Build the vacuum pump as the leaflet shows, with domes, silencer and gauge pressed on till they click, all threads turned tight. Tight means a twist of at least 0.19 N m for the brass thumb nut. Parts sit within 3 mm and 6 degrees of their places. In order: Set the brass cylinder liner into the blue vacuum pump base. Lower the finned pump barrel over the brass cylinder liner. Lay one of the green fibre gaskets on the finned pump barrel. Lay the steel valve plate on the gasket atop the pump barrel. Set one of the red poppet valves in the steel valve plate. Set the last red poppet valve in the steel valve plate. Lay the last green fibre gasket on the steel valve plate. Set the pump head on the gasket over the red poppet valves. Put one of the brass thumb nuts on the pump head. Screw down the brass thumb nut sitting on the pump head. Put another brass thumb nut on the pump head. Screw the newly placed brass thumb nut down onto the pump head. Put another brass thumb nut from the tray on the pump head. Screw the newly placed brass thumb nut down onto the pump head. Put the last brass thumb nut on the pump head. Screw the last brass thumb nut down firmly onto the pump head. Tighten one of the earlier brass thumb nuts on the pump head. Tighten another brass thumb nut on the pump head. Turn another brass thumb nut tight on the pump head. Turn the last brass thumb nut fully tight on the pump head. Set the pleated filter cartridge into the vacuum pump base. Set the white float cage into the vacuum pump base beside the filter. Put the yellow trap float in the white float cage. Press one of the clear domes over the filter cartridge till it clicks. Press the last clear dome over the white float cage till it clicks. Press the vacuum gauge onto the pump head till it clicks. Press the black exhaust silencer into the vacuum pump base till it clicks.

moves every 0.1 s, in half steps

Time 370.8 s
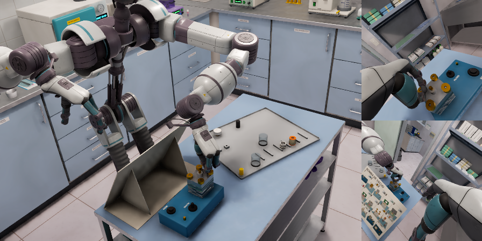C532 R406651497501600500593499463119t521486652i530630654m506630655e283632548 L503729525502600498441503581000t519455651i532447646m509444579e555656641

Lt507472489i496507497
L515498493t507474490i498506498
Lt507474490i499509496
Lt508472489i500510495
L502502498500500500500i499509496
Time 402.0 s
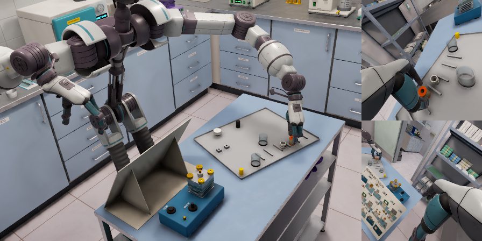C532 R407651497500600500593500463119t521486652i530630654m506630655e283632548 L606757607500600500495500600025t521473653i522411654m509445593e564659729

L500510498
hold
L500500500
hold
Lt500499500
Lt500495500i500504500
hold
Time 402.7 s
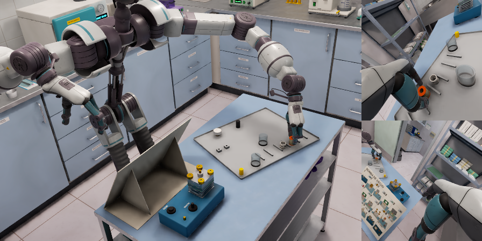C532 R407651497500600500593500463119t521486652i530630654m506630655e283632548 L606758607500600500495500600021t522471653i522412654m509445593e564660728

Lt500496500
Lt500496500i500503500
Li500503500
Lt500496500i501503500
Lt500496500i501504500
L500500500500498500500
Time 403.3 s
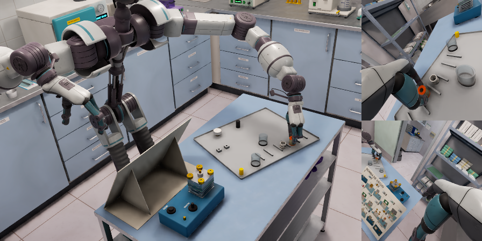C532 R407651497500600500593500463119t521486652i530630654m506630655e283632548 L606758607500600500495500600013t522465653i523417655m509445593e564660728

Lt500501500i500499500
Lt500497499i500502499m500500499
Lt500494498i500506498m500501496
Lt500491498i500508498
Li501507499m500500496
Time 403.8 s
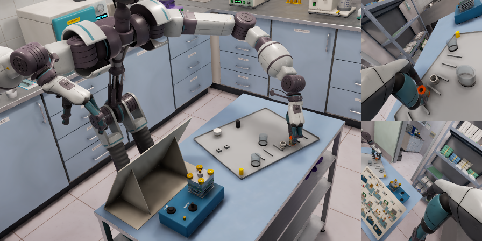C532 R407651497500600500593500463119t521486652i530630654m506630655e283632548 L606758607500600500495500600010t522463653i523419654m509446590e564660728

Lm500500496
Li501507499m500500496
Li501508498m500500496
Lt500493498m500500496
hold
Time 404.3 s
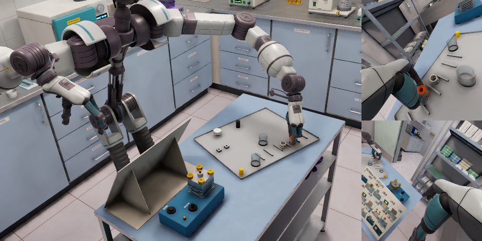C532 R407651497500600500593500463119t521486652i530630654m506630655e283632548 L606758607500600500495500600010t522463653i523419654m509446583e564660728

Lm500500496
hold
hold
L500476500m500499498e504482500
L496452496
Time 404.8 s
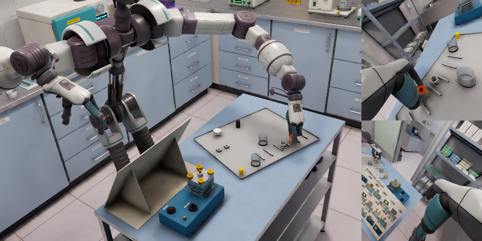C532 R407651497500600500593500463119t521486652i530630654m506630655e283632548 L606754607500600500494500600010t522463653i523419654m509445579e564658728

L477438478
L453446461
L434454441
L426468433e510482469
L423474429500498500500e511486463
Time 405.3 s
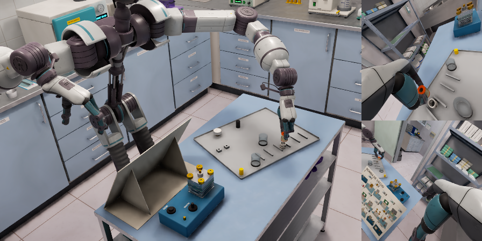C532 R407651497500600500593500463119t521486652i530630654m506630655e283632548 L591742593501600500494500600010t522463653i523419654m509445579e566652725

L423474429e511488459
L421474430498498502500e511492455
L421474428e509494451
L423472429e508496446
L423474429498500500500e506498442
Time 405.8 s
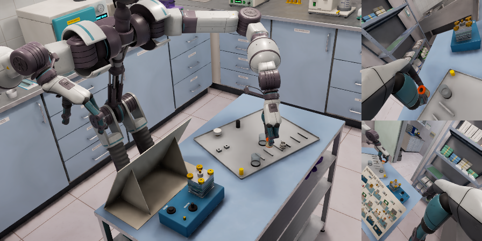C532 R407651497500600500593500463119t521486652i530630654m506630655e283632548 L570735574500600499493501600010t522463653i523419654m509445579e569650712

L421476430e506500440
L421474430e504500436
L423474431498498500500e503502432
L423472429e501502428
L421476430e497502424
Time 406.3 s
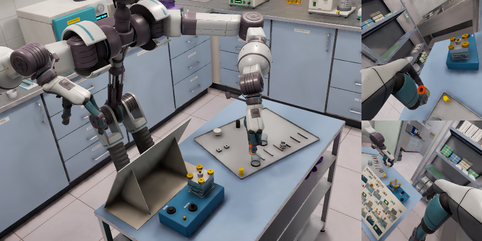C532 R407651497500600500593500463119t521486652i530630654m506630655e283632547 L548728555500600498492502600010t522463653i523419654m509445579e570650695

L421474428e493500421
L423472429498498500500e492500419
L421476430e490502417
L421476430e486502415
L423472429e480498414
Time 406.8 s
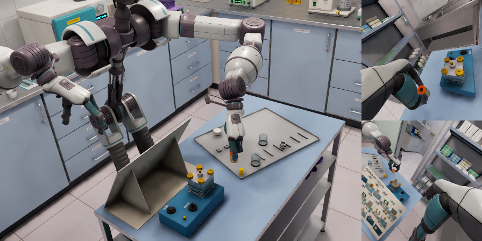C532 R407651497500600500593500463119t521486652i530630654m506630655e283632547 L527721535500600497491503600010t522463653i523419654m509445579e567650672

L423478429498498500500e476498412
L421482428e472500412
L419488430e468504412
L421486426e464502411
L421494428498498500500e460506411
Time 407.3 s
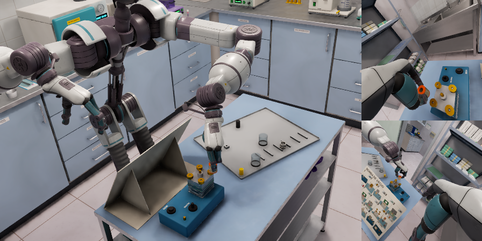C532 R407651497500600500593500463119t521486652i530630654m506630655e283632548 L505717516500600497490503599010t522463653i523419654m509445579e559650648

L421500428e454510413
L423510429e450514416
L426522433e447520424
L441554450498498500500e454536443
L462572467e464546463
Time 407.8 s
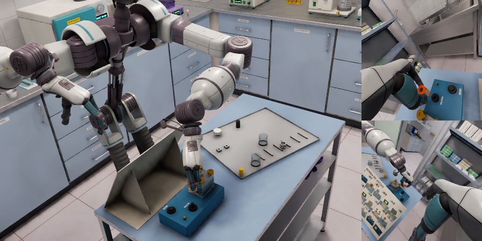C532 R407651497500600500593500463119t521486652i530630654m506630655e283632548 L487724499500600496488504599010t522463653i523419654m509445579e546655627

L483570487e479544485
L496552498e490532497
L504528500
L502516502
L500504500
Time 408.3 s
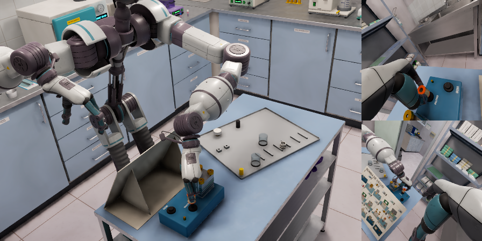C532 R407651497500600500593500463119t521486652i530630654m506630655e283632548 L486734498500600495488505599010t522463653i523419654m509445579e543662625

hold
L500502500
hold
hold
hold
hold
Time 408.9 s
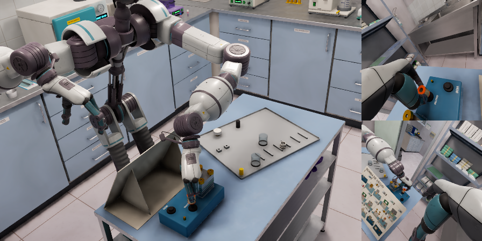C532 R407651497500600500593500463119t521486652i530630654m506630655e283632548 L486734498500600495488505599010t522463653i523419654m509445579e543662625

L502504498498502500500
L504506496
L504508498
L500508500
L500512500
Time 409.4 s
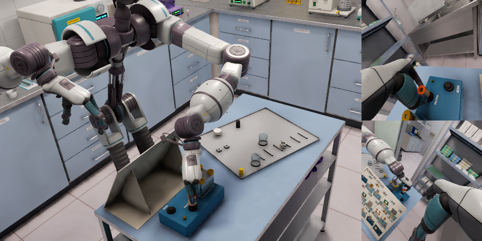C532 R407651497500600500593500463119t521486652i530630654m506630655e283632548 L486736497500600495489505599010t522463653i523419654m509445579e543663625

L500512500
L500510500
L500510500
L500510500
L500510500
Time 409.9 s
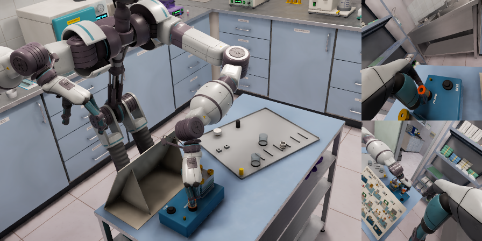C532 R407651497500600500593500463119t521486652i530630654m506630655e283632548 L486739497500600495489505599010t522463653i523419654m509445579e542665625

L500508500
L500510500
L500510500
L500510500
hold
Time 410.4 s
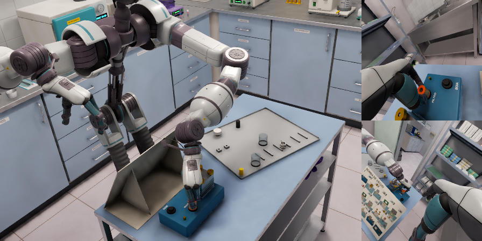C532 R407651497500600500593500463119t521486652i530630654m506630655e283632548 L486741497500600494489505599010t522463652i523419654m509445579e542667625

hold
hold
Lt500495499i501506499
Lt500498500i500502500
Lt500501500i500499500
hold
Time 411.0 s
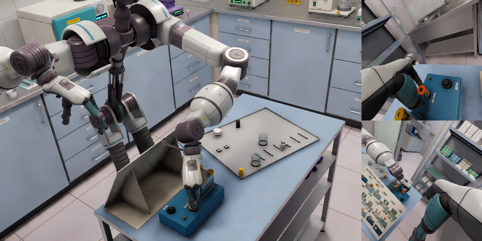C532 R407651497500600500593500463119t521486652i530630654m506630655e283632548 L486741497500600494489505599012t521464653i523418654m509445579e542667625

Lt500501500i500499500
Lt500501500i500499500
Lt500503500i499497500
L500496500t500504500i499496500
L500478500t500505500m500501504e506484500
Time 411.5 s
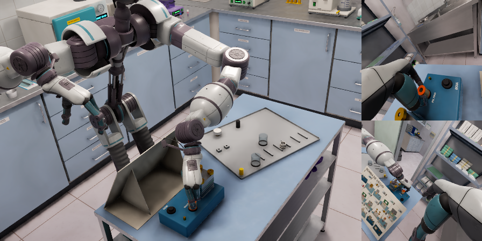C532 R407651497500600500593500463119t521486652i530630654m506630655e283632548 L486741498500600495489505599017t521467653i522414654m509445579e542667625

L500452500t500504500m500501508e510468501
L502424502t500503500i500499500m500502509e514454501
L508408507m500500508e520446507
L528416528t500502500m500499506e534450530
L551436550m500500503e546458555
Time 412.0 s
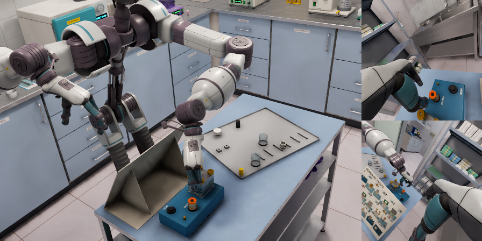C532 R407651497501600500593500463119t521486652i530630654m506630655e283632548 L490721501500600494489506599021t521471653i522413655m509446591e547656628

L570464565502502502500m499500503e553472574
L577486571e553484582
L579508574e548496587
L577520573502502500500e540502587
L575524571e536502587
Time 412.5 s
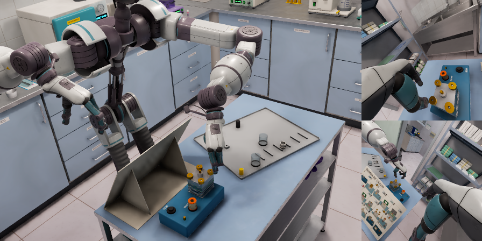C532 R407651497501600500593499463119t521486652i530630654m506630655e283632548 L511720521500600495490505599022t521472653i523413655m508446593e560652650

L575528571e532504584
L575530573504502500500e528504584
L575528571e522502584
L575528571e518500583
L575530571e516498581
